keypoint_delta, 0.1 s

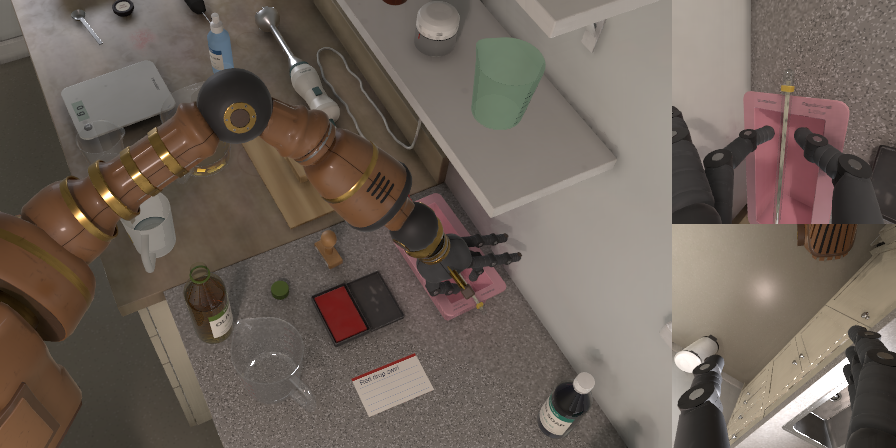R -274 927 -177, 0 100 0, 34 0 94, 126, tips 0 -75 145, 23 74 147, 0 74 147, -23 74 147. L 243 1163 657, 47 88 8, -80 47 -38, 20, tips 0 20 145, 23 -101 130, 0 -18 146, -23 -101 130. Camera 1257, 1 83 56, 100 -1 0

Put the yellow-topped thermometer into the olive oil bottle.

R500500500 L504508502501499500501499500t500500499i500499498m500500500r500499498
